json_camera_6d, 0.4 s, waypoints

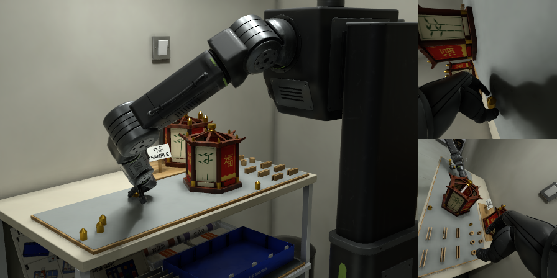R 244 -157 1723, 1 98 21, -100 2 -8, 22, tips 12 16 104, 12 63 106, 5 36 62, -8 34 55, -18 33 50. L -220 165 1481, -56 52 64, -67 16 -72, 18, tips 13 -18 104, 13 -61 105, 5 -37 63, -8 -34 56, -18 -33 50. Base. Camera 507, 0 -98 -22
{"right": {"position": [0.244, -0.157, 1.723], "rotation": [0.087, 0.213, -0.973, -0.996, 0.025, -0.084], "gripper": 0.022, "thumb": [0.012, 0.016, 0.104], "index": [0.012, 0.063, 0.106], "middle": [0.005, 0.036, 0.062], "ring": [-0.008, 0.034, 0.055], "little": [-0.018, 0.033, 0.050]}, "left": {"position": [-0.220, 0.165, 1.481], "rotation": [0.478, 0.840, -0.258, -0.675, 0.163, -0.720], "gripper": 0.018, "thumb": [0.013, -0.018, 0.104], "index": [0.013, -0.061, 0.105], "middle": [0.005, -0.037, 0.063], "ring": [-0.008, -0.034, 0.056], "little": [-0.018, -0.033, 0.050]}, "base": [0.000, 0.000, 0.000]}

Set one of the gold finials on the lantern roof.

{"right": {"position": [0.244, -0.157, 1.723], "rotation": [0.087, 0.213, -0.973, -0.996, 0.025, -0.084], "gripper": 0.021, "thumb": [0.012, 0.015, 0.104], "index": [0.012, 0.063, 0.105], "middle": [0.005, 0.036, 0.062], "ring": [-0.008, 0.034, 0.055], "little": [-0.018, 0.033, 0.050]}, "left": {"position": [-0.220, 0.164, 1.481], "rotation": [0.478, 0.840, -0.258, -0.674, 0.162, -0.721], "gripper": 0.013, "thumb": [0.013, -0.022, 0.104], "index": [0.013, -0.058, 0.105], "middle": [0.005, -0.037, 0.062], "ring": [-0.008, -0.034, 0.056], "little": [-0.018, -0.033, 0.050]}, "base": [0.000, 0.000, 0.000]}
